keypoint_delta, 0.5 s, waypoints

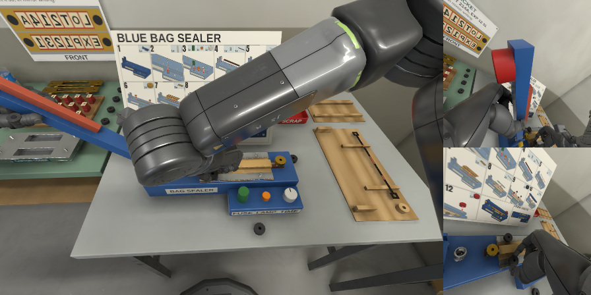R -14 358 228, -1 100 -1, 59 1 81, 9, tips 13 29 124, 16 62 125, 6 44 68, -10 40 60, -21 40 54. L -291 203 246, 98 17 4, 4 0 -100, 16, tips 15 -25 124, 15 -66 126, 6 -45 62, -10 -43 55, -22 -41 51. Base. Head -4 40. Camera 446, 1 77 64, 100 -1 0

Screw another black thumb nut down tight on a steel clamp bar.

R499501500500500532504499473t504512497i501490497m500501495r500501497l500501497 L500500501500499514501499484t502485497i502516496m500500500r500500500l500500500 B500500500
